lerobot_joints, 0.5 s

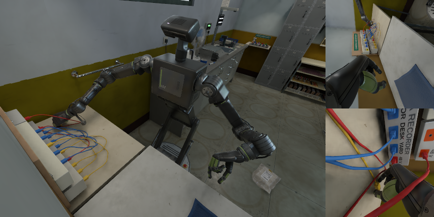R joints 43 57 -65 69 10 -48 34, 539 -582 12, -3 -68 -73, 100 -6 1, 13, tips 14 27 124, 15 67 125, 6 43 74, -9 40 66, -21 39 59. L joints -13 45 43 115 93 -85 -98, 380 419 207, 68 7 -73, -9 100 1, 12, tips 16 -28 125, 15 -66 126, 6 -44 74, -10 -41 66, -21 -39 59. Torso joints 426. Base. Camera 785 383 763, -69 -42 -59, -57 82 9
{"right_j1.pos": 43.0, "right_j2.pos": 57.4, "right_j3.pos": -64.7, "right_j4.pos": 68.5, "right_j5.pos": 10.5, "right_j6.pos": -48.5, "right_j7.pos": 33.9, "right_grip.pos": 13, "right_thumb_x.pos": 13.6, "right_thumb_y.pos": 27.3, "right_thumb_z.pos": 124.5, "right_index_x.pos": 14.7, "right_index_y.pos": 67.0, "right_index_z.pos": 125.5, "right_middle_x.pos": 5.9, "right_middle_y.pos": 43.4, "right_middle_z.pos": 74.2, "right_ring_x.pos": -9.5, "right_ring_y.pos": 40.5, "right_ring_z.pos": 65.6, "right_little_x.pos": -21.1, "right_little_y.pos": 39.3, "right_little_z.pos": 59.5, "left_j1.pos": -12.9, "left_j2.pos": 45.4, "left_j3.pos": 43.0, "left_j4.pos": 114.8, "left_j5.pos": 93.1, "left_j6.pos": -85.4, "left_j7.pos": -98.2, "left_grip.pos": 13, "left_thumb_x.pos": 15.6, "left_thumb_y.pos": -27.6, "left_thumb_z.pos": 124.7, "left_index_x.pos": 14.8, "left_index_y.pos": -66.3, "left_index_z.pos": 125.8, "left_middle_x.pos": 6.4, "left_middle_y.pos": -43.6, "left_middle_z.pos": 74.0, "left_ring_x.pos": -9.6, "left_ring_y.pos": -40.6, "left_ring_z.pos": 65.6, "left_little_x.pos": -21.0, "left_little_y.pos": -39.1, "left_little_z.pos": 59.4, "t1.pos": 426.3, "forward.pos": 0.0, "left.pos": 0.0, "turn_left.pos": 0.0}

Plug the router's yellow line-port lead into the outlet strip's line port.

{"right_j1.pos": 43.1, "right_j2.pos": 57.7, "right_j3.pos": -64.7, "right_j4.pos": 68.7, "right_j5.pos": 11.0, "right_j6.pos": -48.3, "right_j7.pos": 33.4, "right_grip.pos": 4, "right_thumb_x.pos": 15.8, "right_thumb_y.pos": 32.3, "right_thumb_z.pos": 124.4, "right_index_x.pos": 16.0, "right_index_y.pos": 59.4, "right_index_z.pos": 125.9, "right_middle_x.pos": 5.7, "right_middle_y.pos": 43.6, "right_middle_z.pos": 74.3, "right_ring_x.pos": -9.5, "right_ring_y.pos": 40.4, "right_ring_z.pos": 65.2, "right_little_x.pos": -20.7, "right_little_y.pos": 39.0, "right_little_z.pos": 59.1, "left_j1.pos": -12.9, "left_j2.pos": 45.5, "left_j3.pos": 43.0, "left_j4.pos": 114.9, "left_j5.pos": 93.1, "left_j6.pos": -85.4, "left_j7.pos": -98.2, "left_grip.pos": 13, "left_thumb_x.pos": 16.0, "left_thumb_y.pos": -27.7, "left_thumb_z.pos": 124.4, "left_index_x.pos": 14.6, "left_index_y.pos": -66.0, "left_index_z.pos": 125.7, "left_middle_x.pos": 6.4, "left_middle_y.pos": -43.7, "left_middle_z.pos": 73.9, "left_ring_x.pos": -9.7, "left_ring_y.pos": -40.5, "left_ring_z.pos": 65.2, "left_little_x.pos": -21.6, "left_little_y.pos": -39.1, "left_little_z.pos": 58.7, "t1.pos": 426.2, "forward.pos": 0.0, "left.pos": 0.0, "turn_left.pos": 0.0}
